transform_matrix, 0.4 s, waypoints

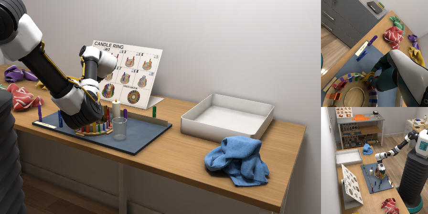R 452 -271 96, 1 4 -100, 42 91 4, 3, tips 15 34 124, 16 61 125, 7 45 63, -10 42 57, -22 42 51. Base. Camera -816 -521 586, 93 -5 -36, -4 -100 3
matrix: -0.908 0.418 0.010 0.452 0.418 0.907 0.042 -0.271 0.008 0.043 -0.999 0.096; gripper: 0.003; thumb: 0.015 0.034 0.124; index: 0.016 0.061 0.125; middle: 0.007 0.045 0.063; ring: -0.010 0.042 0.057; little: -0.022 0.042 0.051
base: 0.000 0.000 0.000

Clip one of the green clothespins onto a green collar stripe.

matrix: -0.908 0.418 0.010 0.452 0.418 0.908 0.042 -0.271 0.008 0.043 -0.999 0.100; gripper: 0.013; thumb: 0.015 0.027 0.124; index: 0.015 0.067 0.125; middle: 0.006 0.043 0.072; ring: -0.010 0.039 0.063; little: -0.021 0.038 0.058
